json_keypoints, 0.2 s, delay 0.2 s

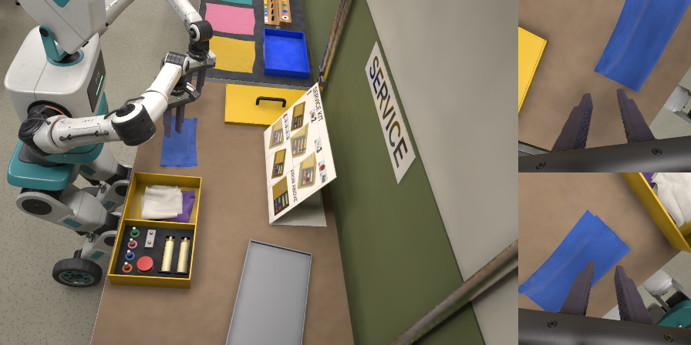R 378 -55 118, -6 -10 -99, -78 -61 11, 32. L 431 146 117, -10 -3 -99, -82 -57 10, 39. Base. Camera 494 -1046 1131, 13 63 -77, 99 -4 13
{"right": {"points": [385.0, -43.1, 236.9, 397.8, -39.0, 114.9, 357.2, -70.7, 120.6]}, "left": {"points": [443.8, 149.5, 235.9, 407.4, 129.1, 119.6, 455.4, 162.6, 113.6]}, "base": [0.0, 0.0, 0.000]}

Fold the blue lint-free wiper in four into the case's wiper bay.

{"right": {"points": [364.1, 6.3, 229.6, 380.8, 15.4, 107.9, 348.9, -29.0, 112.6]}, "left": {"points": [446.3, 142.7, 233.3, 417.8, 115.1, 115.5, 459.3, 164.6, 111.7]}}
